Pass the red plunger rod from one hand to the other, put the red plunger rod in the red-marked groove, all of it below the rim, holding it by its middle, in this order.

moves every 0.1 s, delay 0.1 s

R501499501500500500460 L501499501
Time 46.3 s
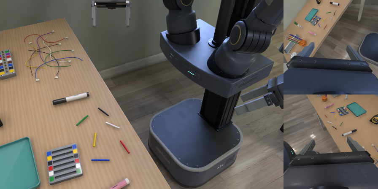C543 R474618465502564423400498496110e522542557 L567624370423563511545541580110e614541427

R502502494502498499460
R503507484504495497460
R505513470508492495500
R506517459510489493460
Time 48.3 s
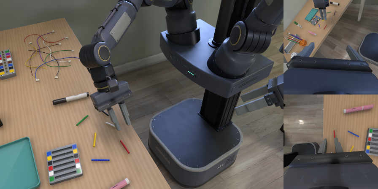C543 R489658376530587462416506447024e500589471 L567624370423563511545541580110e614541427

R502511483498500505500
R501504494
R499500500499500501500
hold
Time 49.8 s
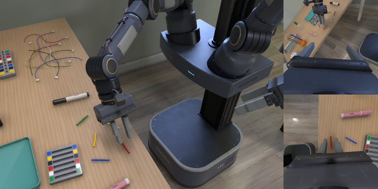C543 R489662370525588461416500446024e504598465 L567624370423563511545541580110e614541427

R504523497
R502517498
R502511500
R501507501
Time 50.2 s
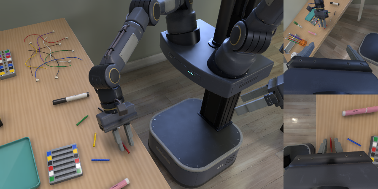C543 R490670368525588461415500447024e505603463 L567624370423563511545541580110e614541427

hold
hold
hold
R500499502499500500482
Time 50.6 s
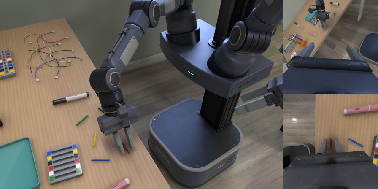C543 R491672368525588460415500447024e505604462 L567624370423563511545541580110e614541427

hold
R500499502500500500500
hold
hold
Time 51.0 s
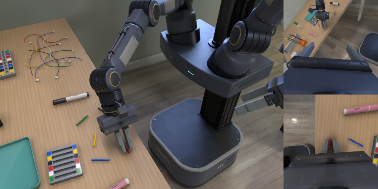C543 R491672368525588460415500447006e505604463 L567624370423563511545541580110e614541427

hold
hold
R501499501500500500497
hold
hold
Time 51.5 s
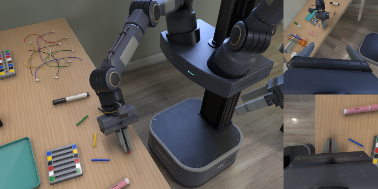C543 R491672368525588460415500447005e505604463 L567624370423563511545541580110e614541427

R500499502500500500507
R500496502499501498500 L497499502502499500460
R500492502498502496500 L491499502506498501460
R499485502497504492500 L483499503511497502460
R498478503495506487500 L478499503516496502500
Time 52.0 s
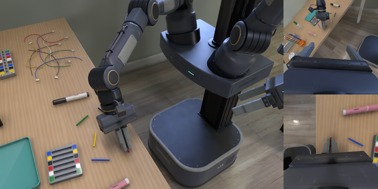C543 R490670368527587458414502449005e504603463 L564624370422561514543536583109e614542427

R497474504494508483500 L474499503519496503460
R497474505494509482500 L473499503519495503460
R497475505494509481500 L473500502520495503460
R497477505494508482500 L473499502519495502463
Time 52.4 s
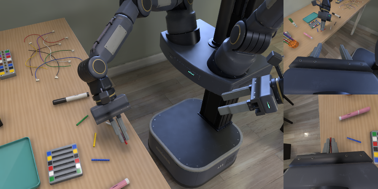C543 R489660369541575448411519458005e497598469 L554624371419554524537514592053e614544419

R496478505494508482500 L473499502520496502500
R497480506494508482500 L474499502519496502500
R496481507494508481500 L474500501520496502500
R496482507495508482500 L473500502519496502500
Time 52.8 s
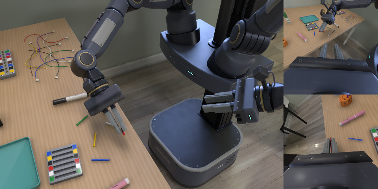C543 R488652371551558437414539466005e489596476 L542624371416544533531488594023e612548410

R495483507495508482500 L473500502520496502500
R495484507495508481500 L473500502520495502500
R495485508495508481500 L473500501520495502500
R496485508495508482500 L472500502519496501500
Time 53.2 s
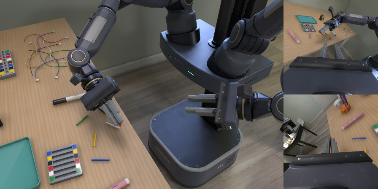C543 R486645373556539427424558472005e482596483 L531624371413531539526462589023e609553402

R496485508495508482500 L472500503519497501500
R495486508495508482500 L472500503519496501500
R495487508496508482500 L472501503520496501500
R495487508496508481500 L470501504520496500500
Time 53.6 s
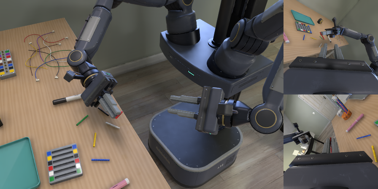C543 R484640376555519418438575476005e476597491 L519625372411519541522439576023e605558395

R496487508496508482500 L470501505520496500500
R496487508496508482500 L470501505519496500500
R496486508496508481500 L469501506520496500500
R496486508496508481500 L468501507520496500500
